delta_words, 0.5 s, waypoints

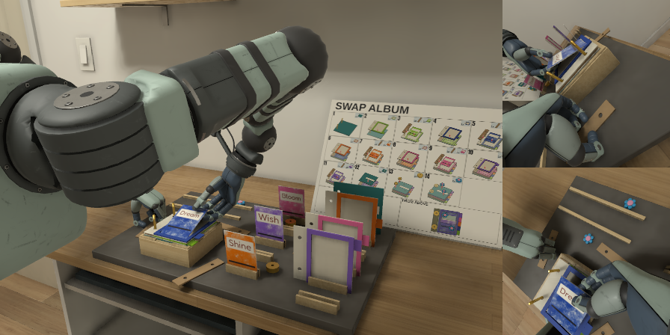R -123 373 816, -78 43 -45, 14 83 55, 5, tips 13 31 104, 17 50 105, 3 48 105, -11 45 102. L -249 454 887, 0 100 0, -95 0 31, 9, tips 14 -23 91, 15 -54 92, 5 -36 62, -8 -34 56. Base. Camera 470, -1 33 94, 100 3 0

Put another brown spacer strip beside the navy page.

R right 1 up 1 away 1 open 9t500496500i500503500m500505501r500510500 L left 1 down 1 away 1 tipaway 0 close 9t500497498i501504498m500500497r500500497 B500500500
